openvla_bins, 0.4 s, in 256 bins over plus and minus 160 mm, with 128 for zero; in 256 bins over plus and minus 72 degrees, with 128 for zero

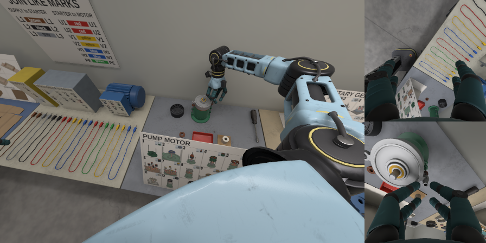R 186 -126 692, 12 70 71, 85 -44 28, 17, tips 19 -17 131, 19 17 131, -19 16 131, -19 -16 131. L -495 115 318, 0 54 84, -44 -76 49, 112, tips 19 66 131, 19 -66 131, -19 -66 131, -19 66 131. Base. Head -26 57. Camera 685, 0 -54 -84

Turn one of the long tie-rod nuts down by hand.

133 121 136 128 84 59 39 128 128 128 128 128 128 128 128 128 128 128 128 128 128 128 128 128 128 255 128 128 128 128 128 128 128 128 128 128 128 128 128 128 128 128 128
